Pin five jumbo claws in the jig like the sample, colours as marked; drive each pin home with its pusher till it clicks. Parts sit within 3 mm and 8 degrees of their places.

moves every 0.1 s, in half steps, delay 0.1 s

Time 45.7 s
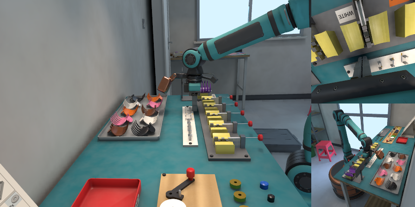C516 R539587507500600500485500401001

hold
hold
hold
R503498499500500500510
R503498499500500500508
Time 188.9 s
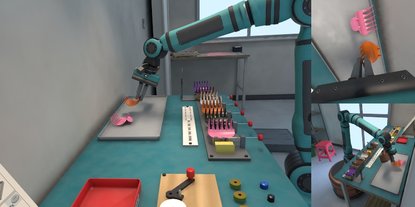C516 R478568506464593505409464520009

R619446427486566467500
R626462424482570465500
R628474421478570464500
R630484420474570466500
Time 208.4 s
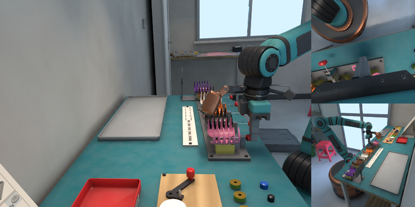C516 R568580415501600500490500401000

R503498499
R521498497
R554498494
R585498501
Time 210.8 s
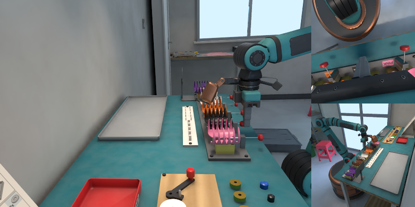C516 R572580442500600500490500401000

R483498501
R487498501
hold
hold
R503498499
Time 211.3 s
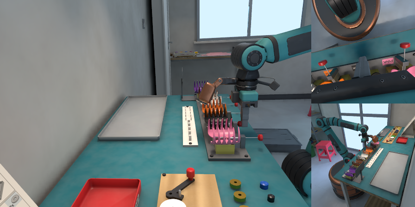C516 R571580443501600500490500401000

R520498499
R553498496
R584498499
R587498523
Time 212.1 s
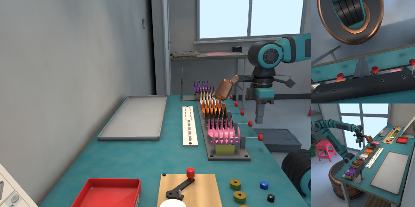C516 R587580451499600500490499401000

R504500589
R491500592
R476498582
R464500560
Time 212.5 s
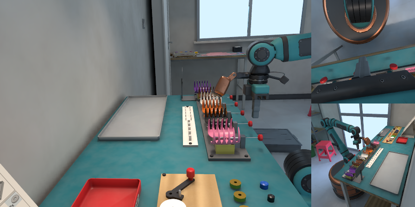C516 R586580465499600499490499401000

R461500534
R465500518
R470498509
R475498505
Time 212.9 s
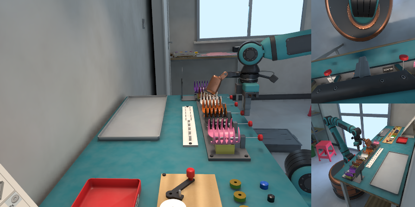C516 R581580469500600500490500401000

R476498504
R476498504
R476500504
R476500504
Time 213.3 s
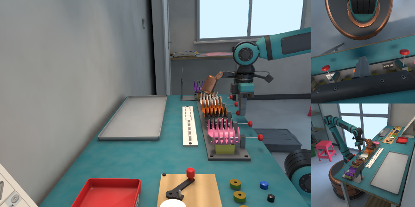C516 R577580469500600500490500401000

R476500504
R477500502
R479500503
R482500502
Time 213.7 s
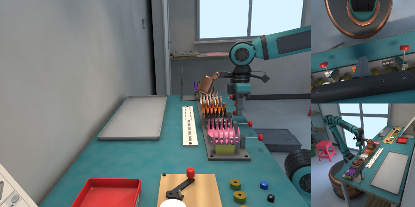C516 R574580470500600500490500401000

R484498502
R487498501
hold
R489500502
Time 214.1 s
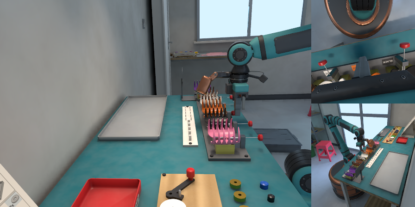C516 R573580470501600500490500401000

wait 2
R502500501
R520500499
R553500496
R584498499
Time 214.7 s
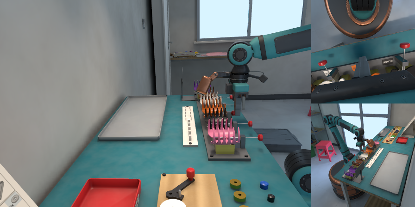C516 R575580470500600500490500401000

R586498522
R573498550
R550500573
R532500590
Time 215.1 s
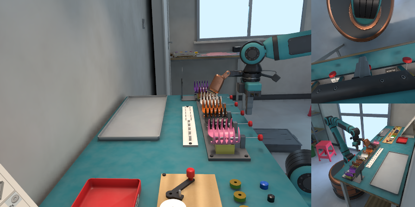C516 R587580473499600500490500401000

R518500600
R501500605
R484498602
R470500579
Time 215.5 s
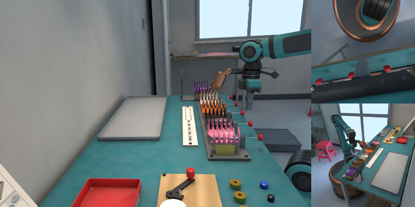C516 R590580488499600499490499401000

R463498550
R465500525
R470498509
R475500505
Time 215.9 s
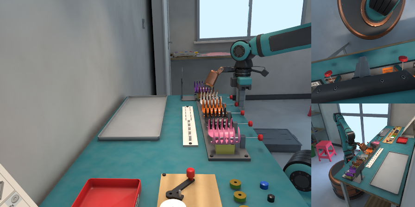C516 R585580496500600500490500401000

R476498504
R478498505
R476498504
R476500504
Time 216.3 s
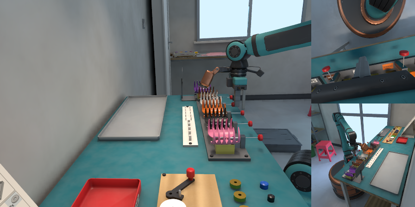C516 R581580497500600500490500401000

R476500504
R479500503
R481500504
R482500502
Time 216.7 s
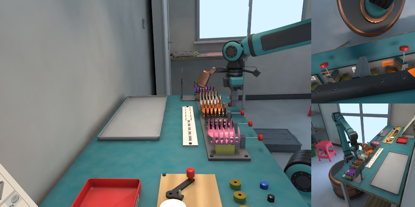C516 R578580497500600500490500401000

R483500504
R486500503
hold
hold
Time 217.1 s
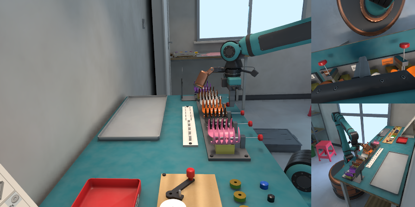C516 R576580497501600500490500401000

R502500501
R520500499
R553500499
R583498501
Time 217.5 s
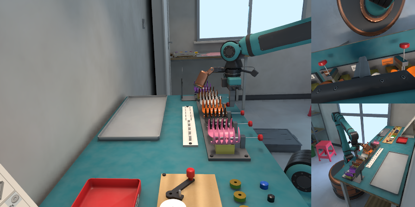C516 R577580497500600500490500401000

R590498530
R577498564
R555500600
R533500619
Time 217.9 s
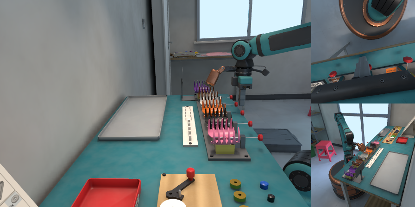C516 R590580502499600500490500401000

R508500620
R489500609
R473500578
R465500546
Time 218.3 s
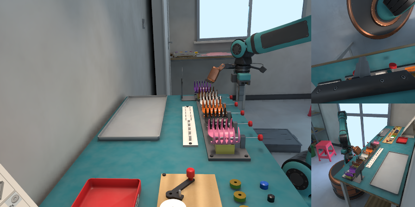C516 R591580520499600499490499401000

R467498522
R471498508
R476498504
R477498502
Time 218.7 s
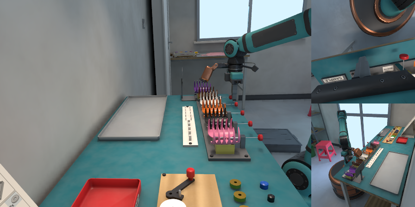C516 R586580524500600500490500401000

R479498503
R477498502
R477498502
R476498504
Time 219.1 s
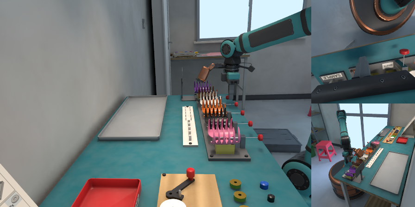C516 R583580524500600500490500401000

R479498503
R479498503
R482498502
R484498502
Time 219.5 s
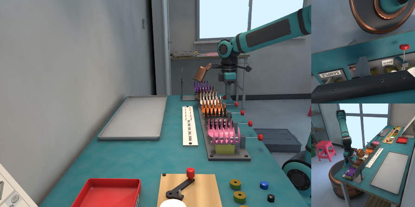C516 R580580524500600500490500401000

R489498502
R487498501
hold
hold
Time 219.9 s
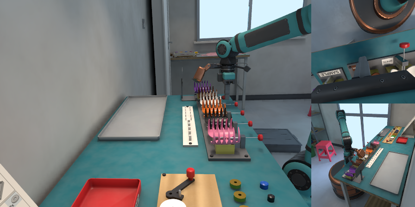C516 R579580524501600500490500401000

R503498502
R522498500
R555498495
R586490492
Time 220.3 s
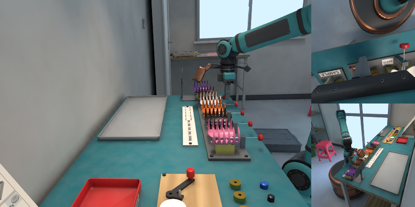C516 R581580524500600500490500401000

R585458491
R564420494500500500540
R535388497500500500540
R517374499500500500540
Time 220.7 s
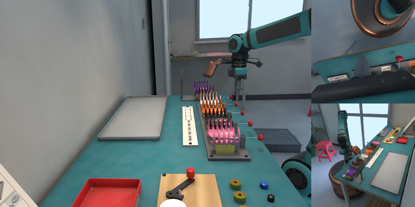C516 R592571523499600500490500401021

R507376500500500500540
R504386500501500498540
R503412499501500498540
R503438499500500500530
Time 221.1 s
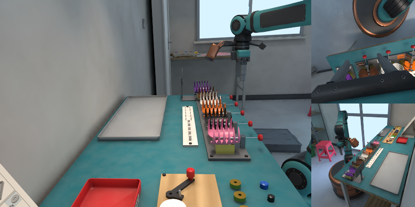C516 R593553523500600501490501401100

R503464499
hold
R502492501
hold
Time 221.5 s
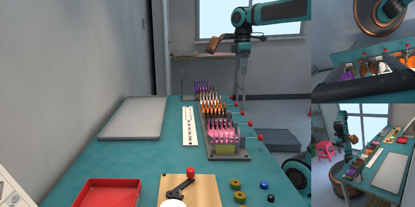C516 R593548523499600500490500401110

hold
hold
hold
hold
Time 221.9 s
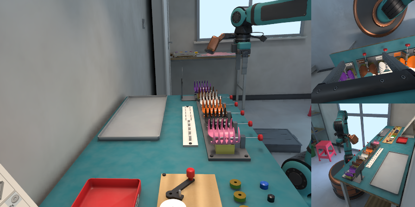C516 R593548523500600500490500401110

hold
hold
hold
hold
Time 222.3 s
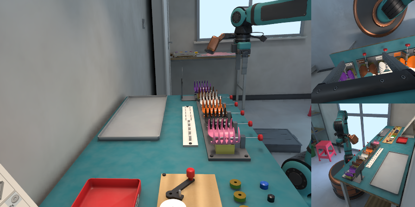C516 R593548523500600500490500401110

done
